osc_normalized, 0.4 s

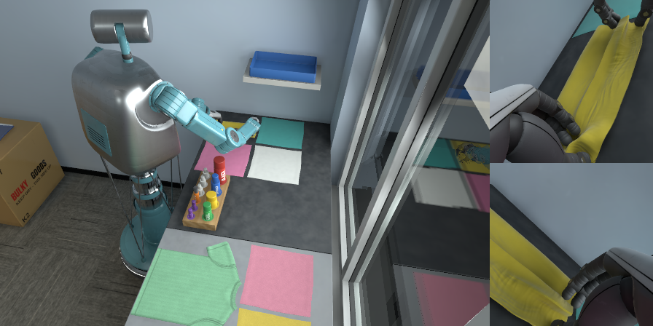R 606 -184 22, 26 16 -95, 82 48 31, 27, tips 15 27 124, 21 69 125, 4 69 125. L 490 -4 15, 1 0 -100, -100 0 -1, 21, tips 15 -33 124, 21 -71 125, 4 -67 125. Base. Camera -591 -1135 1193, 56 47 -68, 66 -75 2

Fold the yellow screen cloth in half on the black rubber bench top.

[-0.036, -0.041, -0.004, 0.000, 0.000, 0.000, 0.30, 0.001, -0.014, 0.000, 0.000, 0.000, 0.000, 0.000, 0.000, 0.000, 0.000, 0.000, 0.000, 0.000, 0.000, 0.000, 0.50, 0.000, 0.000, 0.000, 0.000, 0.000, 0.000, 0.000, 0.000, 0.000, 0.000, 0.000, 0.000]
